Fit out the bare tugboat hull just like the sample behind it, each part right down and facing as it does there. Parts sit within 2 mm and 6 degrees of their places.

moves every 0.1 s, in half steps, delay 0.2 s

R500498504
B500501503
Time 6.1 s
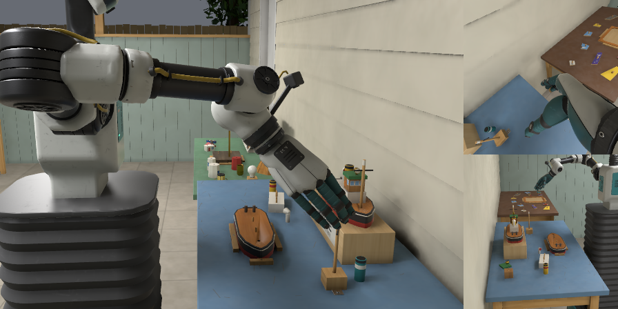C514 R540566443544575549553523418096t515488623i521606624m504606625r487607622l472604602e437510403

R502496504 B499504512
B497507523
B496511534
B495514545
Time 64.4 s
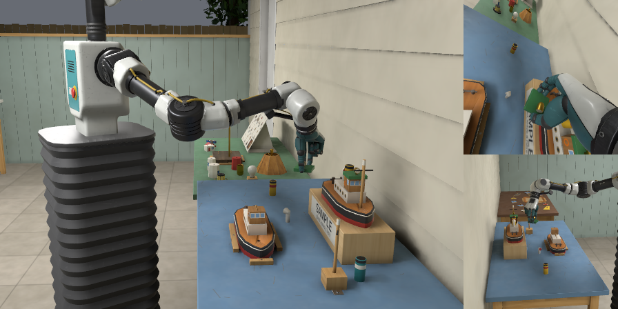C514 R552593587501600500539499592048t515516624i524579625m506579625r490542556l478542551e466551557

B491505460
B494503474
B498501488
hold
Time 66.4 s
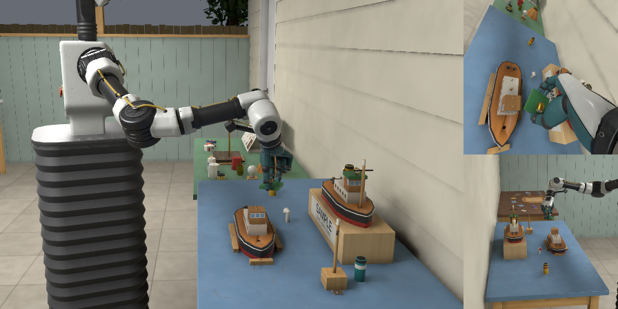C514 R527597560501600500536500593048t515516624i524579625m506579625r490542556l478542551e442553546

R473520510500468502500
R475522512500468500500
R475524508498470500500
R481530508498476500500
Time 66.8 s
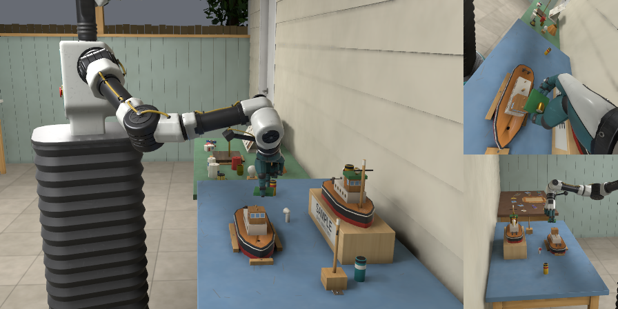C514 R523601561501600501515499599048t515516624i523579625m507579625r490543556l478542551e444556549

R488532505500486500500
R492522505
hold
hold
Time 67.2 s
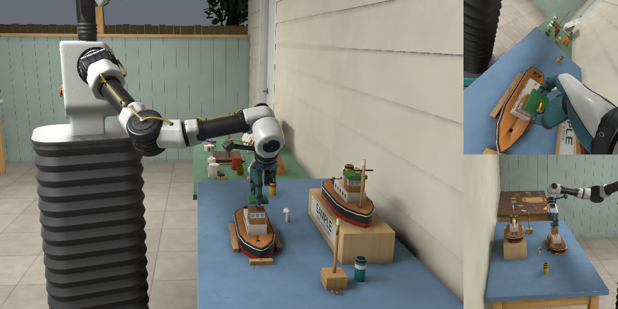C514 R519608563501600500495500600048t515516624i523579625m507579625r490543556l478542551e445560552

hold
hold
R498502502500498500500
R496506502
R496508502
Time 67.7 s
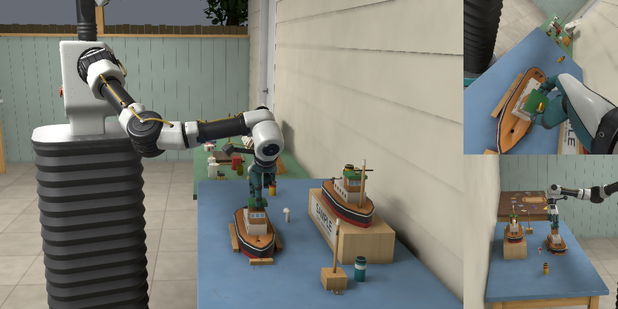C514 R518610563501600500494500600048t515516624i523579625m507579625r490543556l478542551e445560552

R496506502
R498506502
R498504502
R498502502
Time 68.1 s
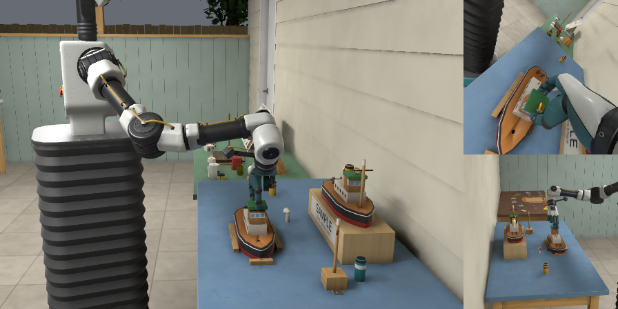C514 R518612563501600501493499600048t515516624i523579625m507579625r490543556l478542551e445561553

hold
hold
hold
R496500502
R496504502t501527493i499484497m500487497
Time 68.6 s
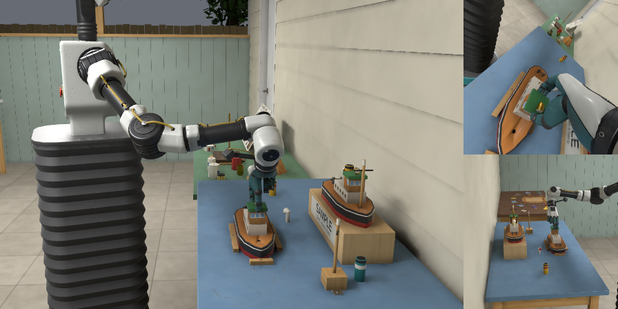C514 R518613563501600501493499600048t515516624i523579625m507579625r490543556l478542551e445562554

Rt500509499i500495500m500495500
Rt500499500i500501500m500501500
Rt500497500i500504500m500503500
Rt500496500i500505500m500505500
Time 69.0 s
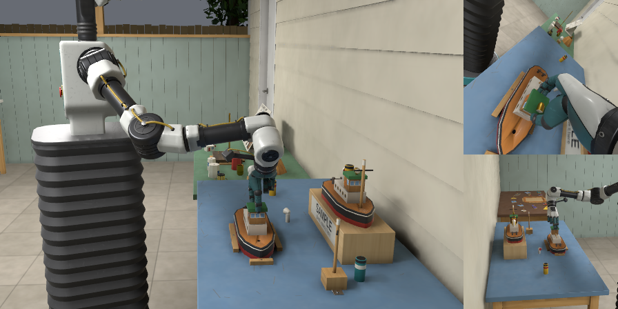C514 R518614563501600501493499600049t515515624i523579625m507580625r490543556l478542551e445562554

Rt501488500i500511500m500511500r500498503l500498504
Rt501491500i500507500m500508500r500499503l500499503
Rt500495500i500503500m500503500r500498507l501498506
Ri500498500r500500504l500500503
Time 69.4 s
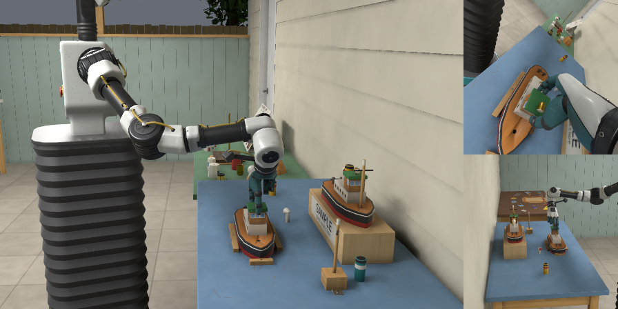C514 R518614563501600501493499600065t515507624i523588626m507588625r490542558l478541553e445562554

Rt500501500r500500504l500500503
Rt500501500r500500502l500500502
Rr500500502
hold
R498496502r500500502l501500501
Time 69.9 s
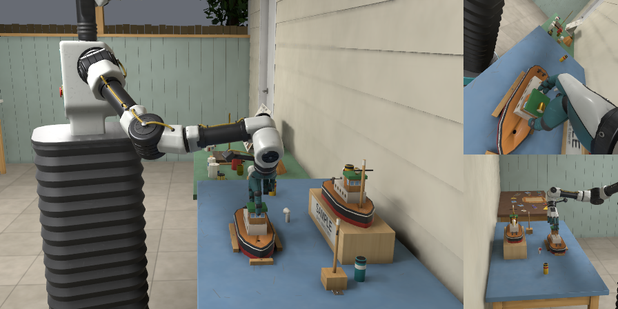C514 R518614563501600501493499600068t515505624i523588625m507588625r490541564l478540558e445562554

Rr500499501
R498484502r500499501
R498462502l500499501
R496446502500498500500
R496444500
R498456502
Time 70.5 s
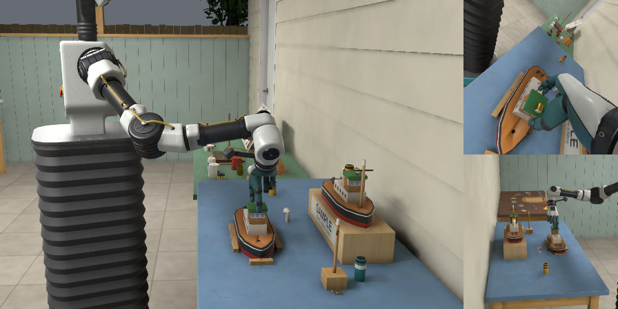C514 R518611563501600501493499600067t515506624i523588625m507588625r490540566l479540559e445561553

R498476500
hold
hold
hold
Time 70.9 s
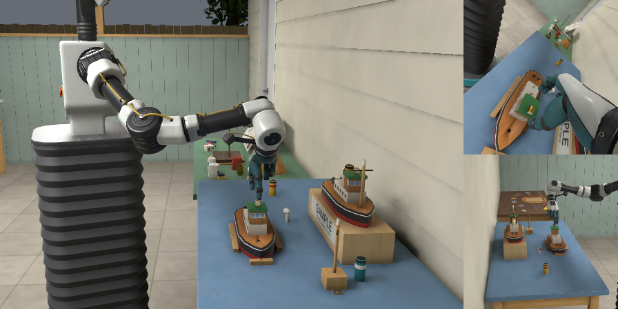C514 R518603563501600501492499600067t515506624i523588625m507588625r490540566l479539560e445558551

hold
hold
R496496504
hold
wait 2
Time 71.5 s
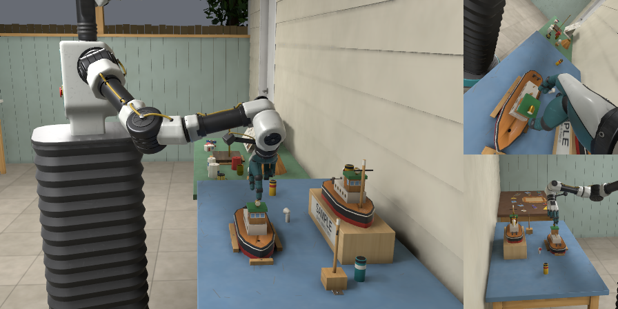C514 R518603563501600501492499600067t515506624i523588625m507588625r490540566l479539560e445558551

Ri500501500m500499500
Rt500496501i498506501m499487496
Rt500490500i495512500m498466481
Rt500485499i494515499m499460463
Rt500486498i494512497m500470459
Rm501487471
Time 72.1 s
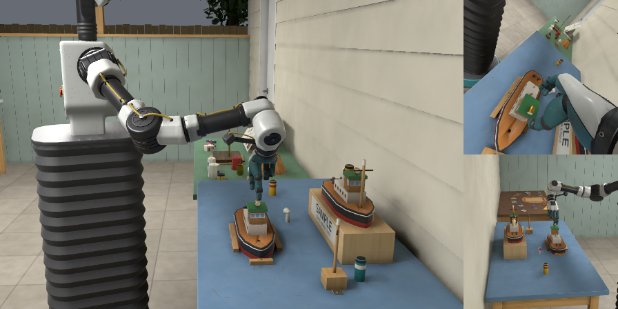C514 R518603563501600501492499600068t515504625i522591626m506581623r490540566l479539560e445558551

hold
Rm501498493
Rm500500495
Rm500500496
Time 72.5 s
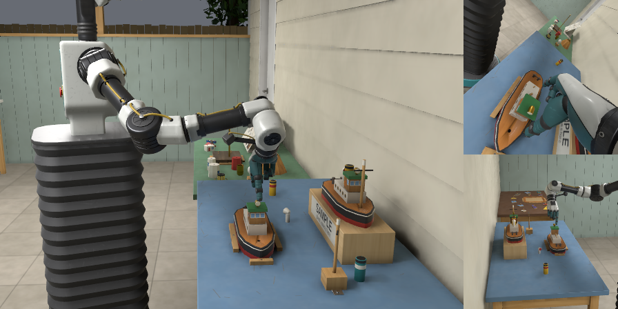C514 R518603563501600501492499600072t515488623i515606623m506544579r490540566l479539560e445558551

hold
R499494506500508500500t500502501i500498501
R505492514500522500500
R510490519500532500500t500503501i500497501
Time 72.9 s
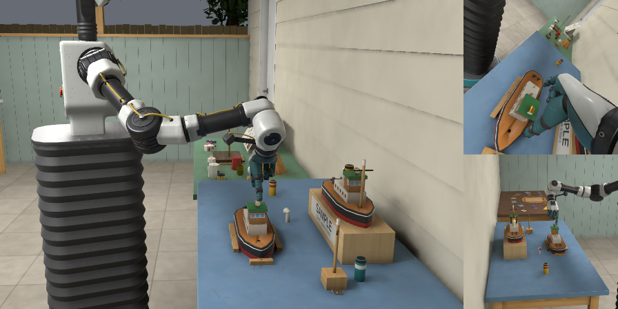C514 R518603563501600501492499600072t515488623i515606623m506543574r490540566l479539560e445558551

R510490523500536500500
R510490523500538500500t500503501i499497501
R510490525500538500500i500498501
R512490523500538500500t500502501i500495502
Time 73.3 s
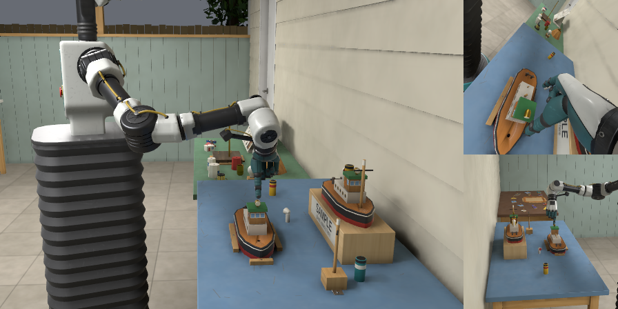C514 R520602566500600500512500599068t515490624i515603624m506543574r490540566l479539560e441556547

R512492523500538498500t500508502i500489502m500500499r500500499l500500499
R512492523500538498500t500504501i500497501m501500500r499500500l501500500
R512490525500538500500t500515502i500488502m500500498r500500498l500500498
R512490525500538500500t500500499i500502499m500500501r500500501l500500501
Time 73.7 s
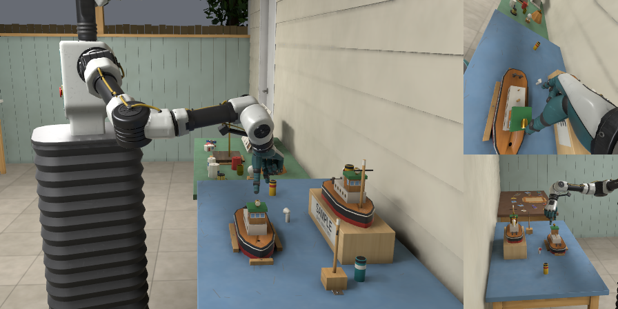C514 R522601570500600500536500593064t515492624i515599626m506543574r490540566l479539560e436552542

R512492523500538500500
R512494523500538500500t500495498i500505498
R512496525500538498500t500501500i500499500m500501500l501500500
R512498525500540498500t500513501i500488501m500500497r500500497l501500498
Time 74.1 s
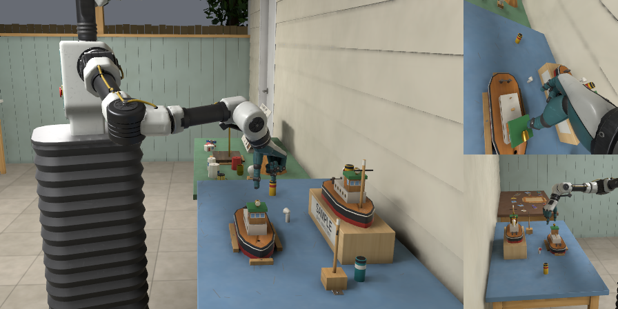C514 R525599575500600500561500579050t515502626i515591627m506543573r490540565l478539559e434550540

R514498525500540500500t500503500i500498500m500500499r500500499l501500500
R514500525500538500500t500510500i500491500m500500498r500500498l500501498
R512502525500538500500t500496499i500505499m500500502r500500501l500500501
R512502523500538500500t500508500i500492500m500500499r500500499l500500499
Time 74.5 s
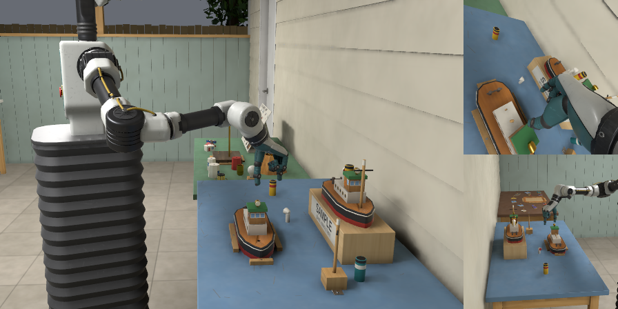C514 R528599580500600500583500556044t515506626i515587627m506544573r490540565l479539559e432556542

R512504523500538500500t500497499i500503499m500500502r500500502l500500501
R512506523498538500500t500507500i500494500m500500499r499500500
R512508525498538500500t500497499i500503499m500500501r500500501l500500501
R512508525498538500500t500507500i500493500l500500499
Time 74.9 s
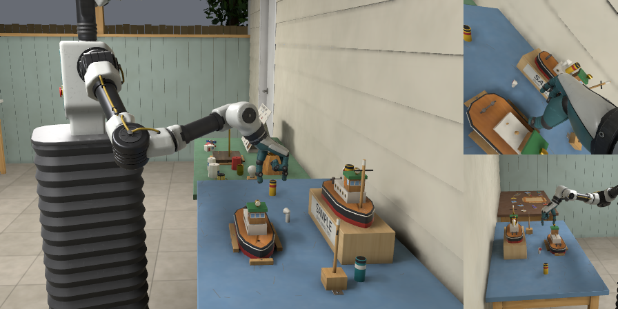C514 R531600585500600501595500531040t515509625i515585626m506544573r490540565l479539559e434570552

R512510523498536500500t500498500i500501500m500500501l500500501
R512512523500538500500t500507500i500494500l501500500
R512514523500538500500t500498500i500502500l500500501
R512516523498538500500t500502500i500498500
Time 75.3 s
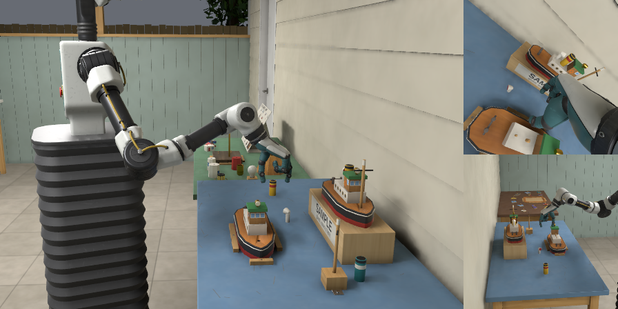C514 R534603589500600500600500504037t515511625i515582626m506544574r490540566l478539559e437583568

R512516525498538500500t500499500i500501500
R512518525498536500500t500503500i500497500
R512520523498538500500t501512499i501488499m500500498r500500498l501500498
R512520523498538500500t500502500i500498500m500500501r500500501l501500500
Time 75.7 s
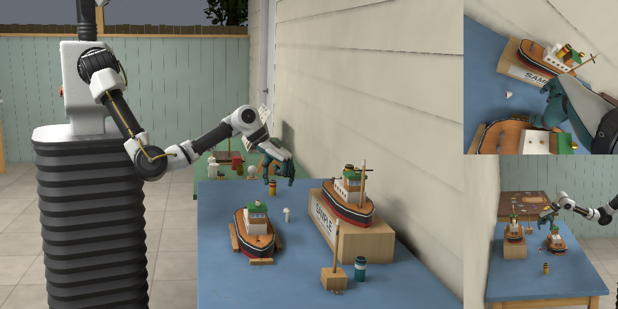C514 R537606594500600501597500476036t515512625i515582626m506544574r490540566l478539560e441590586

R512520523500538500500t500515498i501486498m500500498r500500499l501500498
R510520523500538500500t499497500i499503500m500500501r500500501l500500501
R510520523498538500500
R510520523498538500500t500495501i500505501
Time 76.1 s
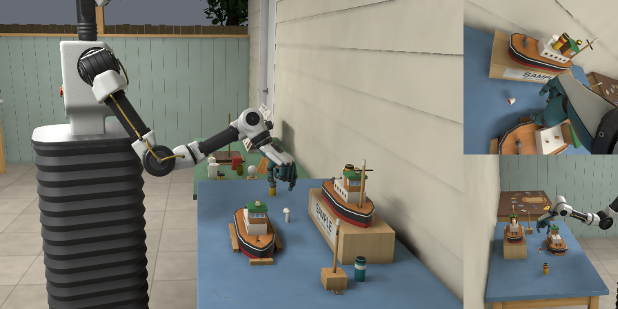C514 R540611599499600501587501450026t515518624i515575626m506544574r490540565l479539559e444591601

R512520523500538500500i500501500
R512520523500536500500t500504500i500496500
R512520523498538500500t501511498i501489498m500500498r500500498l500500498
R510524521498534500500t500504500i500497500m500500501r499500500l501500500
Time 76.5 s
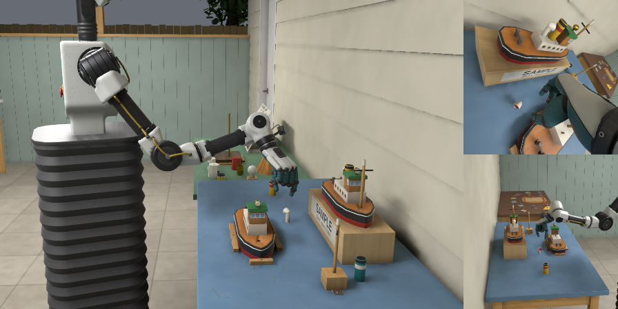C514 R543616604499600501569501428028t515517625i515576626m506544574r490540566l479539560e448589612

R505532516500526498500t500499500m500500501r500500501l500500501
R501530510500516498500i499504501l500500501
R498514504
R498500502500502500500t500499500
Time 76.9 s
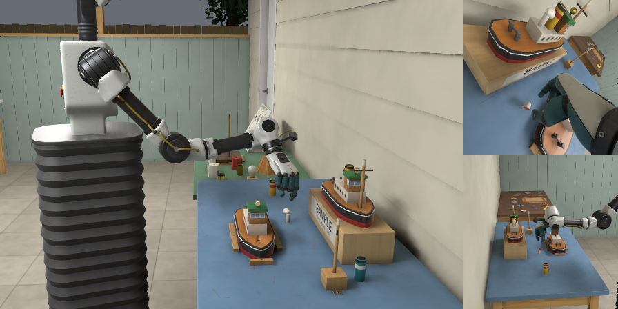C514 R545623608499600501550501413019t515523624i516572625m506543574r490540565l479539559e453585620

hold
hold
R502514498500498500500
R503530494500496498500
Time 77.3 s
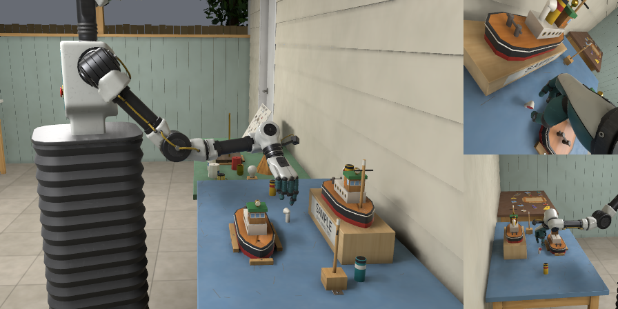C514 R545625608499600501547501412023t515520624i515573626m506543574r490540566l479539560e454584621

R503534494
R500528498498498498500i500499500
R498520500t500505499i500494499m500500499r500500499
R496514502t500503500i500497500m500501500r499500500
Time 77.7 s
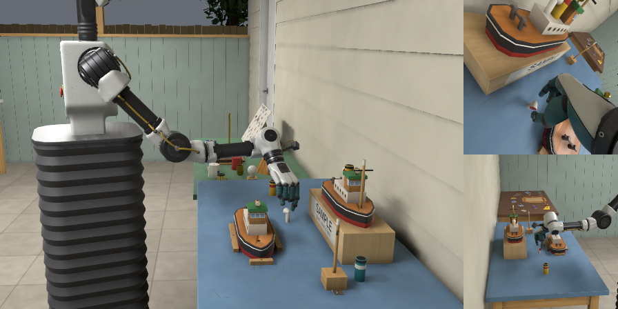C514 R546630607500600501548501412023t515520624i515573626m506543574r490540566l479539560e453584620

R498506502t500505499i500495499m500500499r500500499
Rt500499500i500501500m500500501r500500501
Rt500499500r501500500
Rt500502501i500497501r500500501
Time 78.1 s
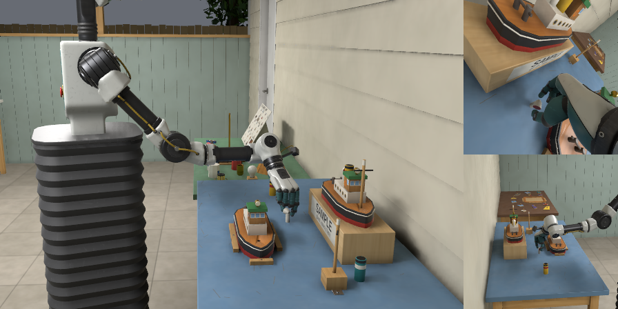C514 R546634607500600500549500413018t515524624i515570625m506544574r490540566l478539560e453584621

Ri500496500
Rt500504500i500495500r499500500
Rt500505500i500494500
Rt500505500
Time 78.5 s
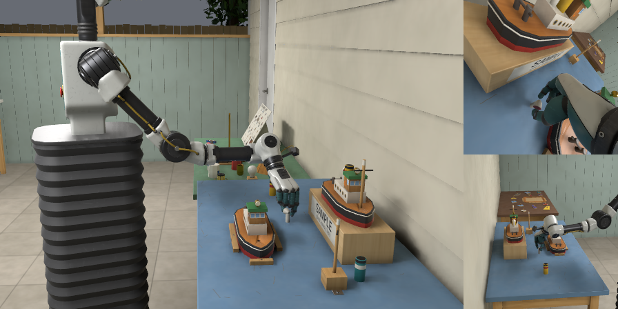C514 R546634607500600500549500413015t515526625i515567626m506543574r490540567l479539560e453584621

Ri500495500
Rt500504500i501494500
Rt500501500i500497500
Rt500506498i501494498m500500499r500500499
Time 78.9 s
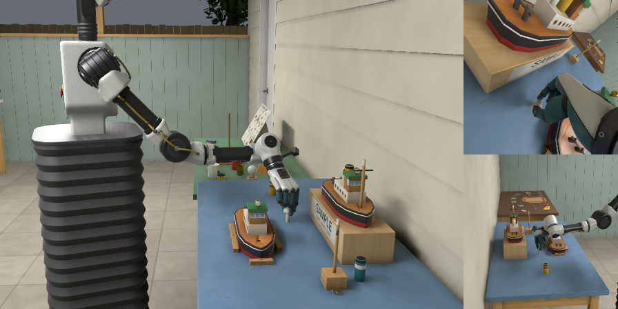C514 R546634607500600500549500413008t515530625i515562626m506543575r490540566l478539560e453584621

Rt501511497i502489496m500500497r500500497l501500497
R496494500t501515495i502486494
R496478500m500500497r500500497
R498462500t502515495i502486495m500500497r500500497l501500497
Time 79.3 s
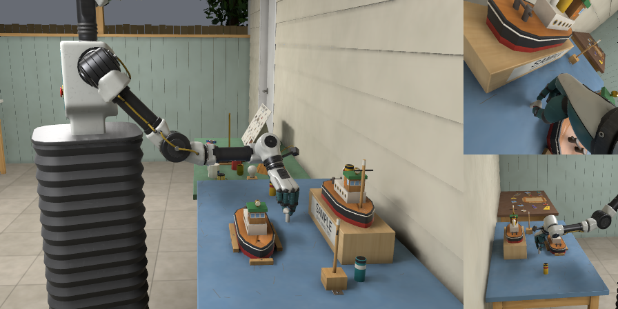C514 R546634607500600500549500413006t515531624i516560626m506544574r490540565l479539559e453584621

R498454502m500500497
R498458502t501515496m500500497r500500497
R498472500m500500497r500501497l500500498
hold
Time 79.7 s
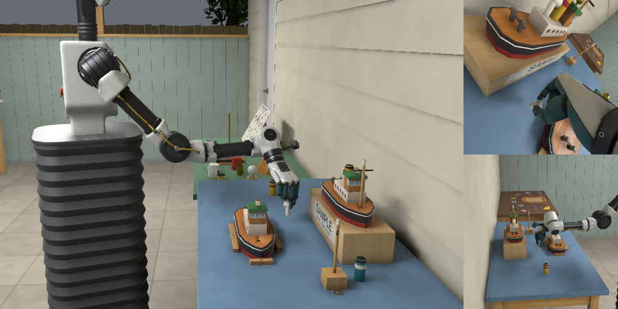C514 R546629607500600500549500413005t515531624i516560625m506544570r490540562l479539555e453584620

Rm500500497r500501497l500501498
hold
R496496500500498500500m500500497r500501498l500501498
R492492499500486500500
R485488493500472500500
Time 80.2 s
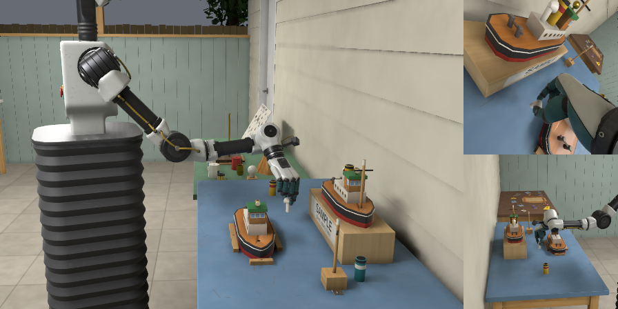C514 R546626607500600500549500413005t515532624i516560625m506544566r490540558l479540552e454584620

R483486491500464500500m500501498r500501499l500501499
R483486489500462500500
R483486489500462498500
R483488489500462498500t502514495r499502499
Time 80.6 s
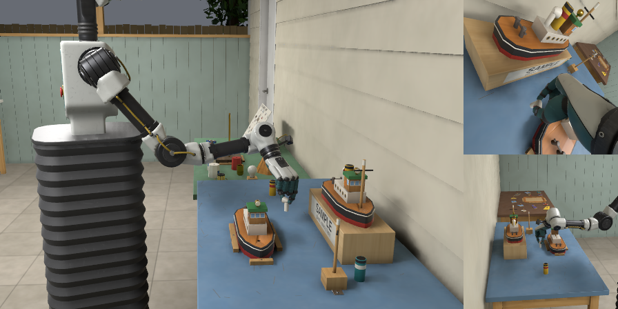C514 R544624606500600500563500422006t515532624i516560625m507544564r490541557l478541551e449588616

R483488491500462500500
R483488491500462500500
R483488491500462500500
R483488489500462500500
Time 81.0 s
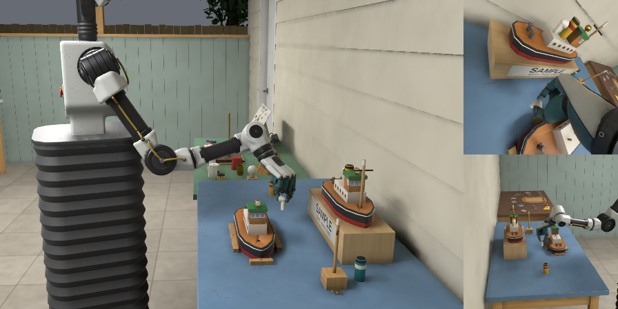C514 R541622603501600500582499443006t515532624i516560625m507545562r490543556l478542551e443593608

R483486489500464500500
R483486489502464500500
R483488489502462500500
R483488489500462500500
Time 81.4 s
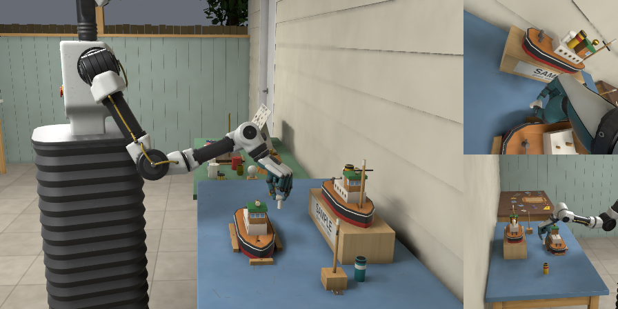C514 R538620601501600499595499468006t515532624i516560625m507545562r489543556l478542550e438594598

R483488491500462500500
R483486491500462500500
R483488489500462500500
R483488489500462500500
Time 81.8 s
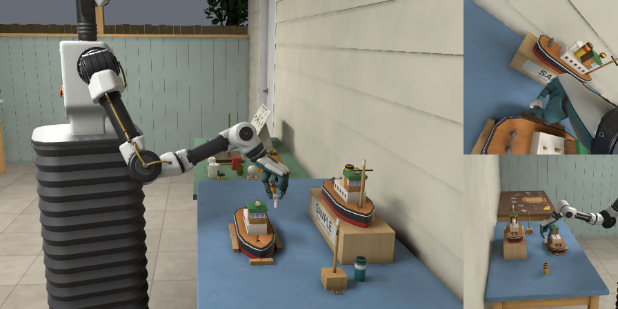C514 R535619599501600500600499495006t515532624i516560625m507545562r489543556l478542550e434593586

R483486491502462498500
R483486491502464500500
R485488491500462500500
R485488491500462500500
